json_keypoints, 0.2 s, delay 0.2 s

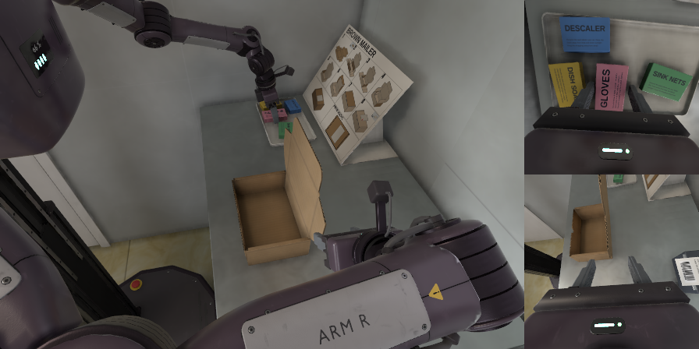R 532 -190 990, -5 71 -71, 100 1 -6, 60. L 559 455 819, 21 0 -98, 0 -100 1, 63. Base. Camera 353 -466 1456, 12 70 -71, 98 -19 -2
{"right": {"points": [537.7, -275.1, 1075.2, 492.2, -190.5, 992.9, 571.9, -190.0, 988.0]}, "left": {"points": [534.3, 455.4, 936.8, 559.2, 413.6, 819.6, 558.8, 496.2, 819.2]}, "base": [0.0, 0.0, 0.000]}

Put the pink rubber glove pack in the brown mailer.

{"right": {"points": [537.8, -275.0, 1075.1, 492.4, -190.4, 992.8, 572.1, -189.9, 988.1]}, "left": {"points": [533.2, 455.0, 937.3, 558.8, 422.5, 820.1, 558.5, 487.1, 820.0]}}
